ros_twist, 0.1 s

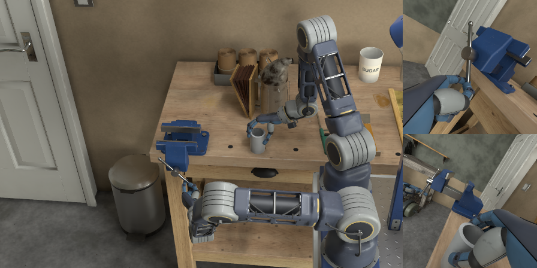R 499 -365 945, 37 31 -87, 92 -28 29, 46, tips 13 10 105, 18 68 106, 3 69 105, -11 65 102. L 689 -180 865, -33 -94 -13, -94 33 5, 0, tips 28 -65 80, 24 -92 102, 4 -34 54, -8 -32 49. Camera 385 1241 2328, 15 -75 -64, -99 -14 -6

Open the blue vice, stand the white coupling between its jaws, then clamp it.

right_twist: {linear: {x: 0.034, y: 0.010, z: 0.146}, angular: {x: 0.01, y: 0.01, z: 0.08}}
right_gripper: {position: 0.031}
right_thumb: {thumb_x: 0.000, thumb_y: 0.000, thumb_z: 0.000}
right_index: {index_x: 0.000, index_y: 0.000, index_z: 0.000}
right_middle: {middle_x: 0.000, middle_y: 0.000, middle_z: 0.000}
right_ring: {ring_x: 0.000, ring_y: 0.000, ring_z: 0.000}
left_twist: {linear: {x: 0.000, y: 0.000, z: 0.000}, angular: {x: 0.00, y: 0.00, z: 0.00}}
left_gripper: {position: 0.000}
left_thumb: {thumb_x: 0.000, thumb_y: 0.000, thumb_z: 0.000}
left_index: {index_x: 0.000, index_y: 0.000, index_z: 0.000}
left_middle: {middle_x: 0.000, middle_y: 0.000, middle_z: 0.000}
left_ring: {ring_x: 0.000, ring_y: 0.000, ring_z: 0.000}
